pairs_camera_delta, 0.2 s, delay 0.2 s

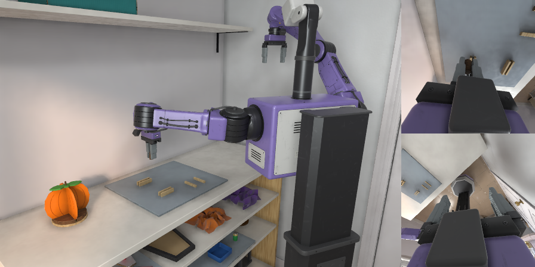R 368 -369 1488, 0 96 27, 94 -9 32, 94. L -231 104 1397, 0 96 27, 69 19 -70, 17. Base. Camera 599, 0 -96 -27

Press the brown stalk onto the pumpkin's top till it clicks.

R: position x=+0 y=+0 z=+0 rotation rx=+0.1 ry=+0.0 rz=+0.0 | L: position x=-71 y=-4 z=-99 rotation rx=-0.4 ry=+0.0 rz=+0.0 grip=-17 | base forward=+0 left=+0 turn_left=+0.0
